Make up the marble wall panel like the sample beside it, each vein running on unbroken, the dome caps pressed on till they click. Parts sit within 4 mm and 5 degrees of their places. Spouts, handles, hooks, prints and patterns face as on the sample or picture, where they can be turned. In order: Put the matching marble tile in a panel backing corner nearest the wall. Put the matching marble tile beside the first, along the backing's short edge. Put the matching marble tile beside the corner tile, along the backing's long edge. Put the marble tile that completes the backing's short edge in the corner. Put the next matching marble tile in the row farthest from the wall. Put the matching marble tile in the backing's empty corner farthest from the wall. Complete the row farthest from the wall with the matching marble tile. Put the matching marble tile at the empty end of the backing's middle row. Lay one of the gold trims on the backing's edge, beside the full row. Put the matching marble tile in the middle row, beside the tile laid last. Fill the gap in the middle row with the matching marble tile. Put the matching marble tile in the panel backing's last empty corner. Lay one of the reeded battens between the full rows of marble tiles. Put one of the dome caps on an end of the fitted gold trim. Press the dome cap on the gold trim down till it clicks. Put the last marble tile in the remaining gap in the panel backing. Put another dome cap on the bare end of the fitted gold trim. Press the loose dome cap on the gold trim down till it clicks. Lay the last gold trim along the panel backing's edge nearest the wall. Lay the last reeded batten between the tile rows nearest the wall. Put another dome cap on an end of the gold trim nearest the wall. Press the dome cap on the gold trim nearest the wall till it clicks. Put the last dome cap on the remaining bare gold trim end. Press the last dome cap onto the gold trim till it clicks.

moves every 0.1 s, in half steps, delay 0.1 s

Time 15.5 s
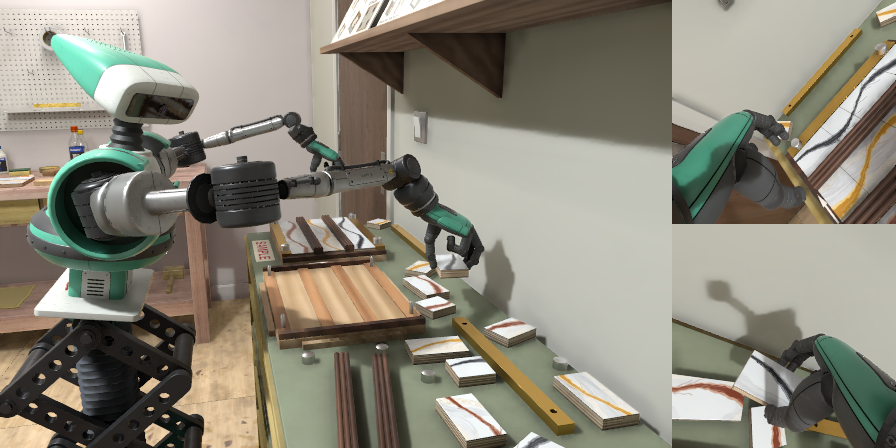C514 R551586512502599511600497502051t515514624i524580626m506580625r490541558l479540553e464536446 L490572659500600500400500509065t515493625i524414626m506413625r490460566l479461560e385542659

R419500569504490499500t501509499
R419498569502490499500
R420498571502488499500r500501499l500501499
R418500572501488497500e503490510
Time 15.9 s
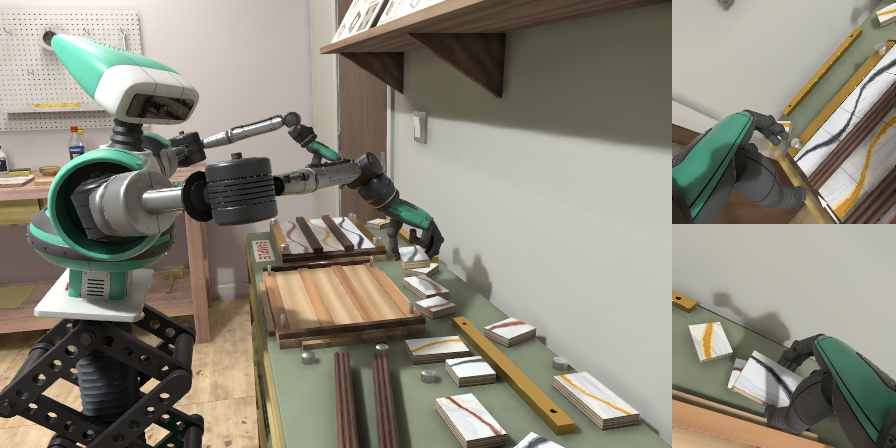C514 R534586527503599512599496509051t516514624i524580626m506580625r490542557l478541552e463534444 L490572659500600500400500509065t515493625i524414626m506413625r490460566l479461560e385543659

R419500569503488497500e504488513
R419500569504488499500e505488517
R424504566504490499500
R431510559502490499500
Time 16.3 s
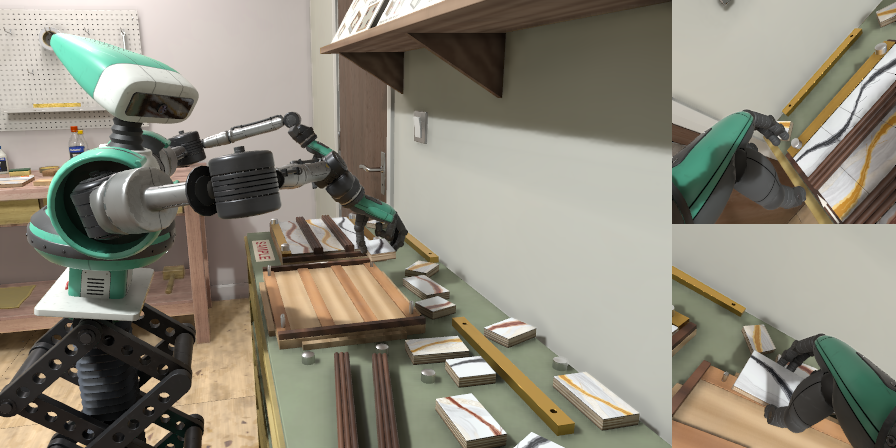C514 R517586542504599515598493518051t516514624i524580626m506580625r490543557l478542551e464532447 L490572659500600500400500509065t515493625i524414626m506413625r490460566l479461560e385542659

R452524540
R476528522500496500500
R490522509
R496508501
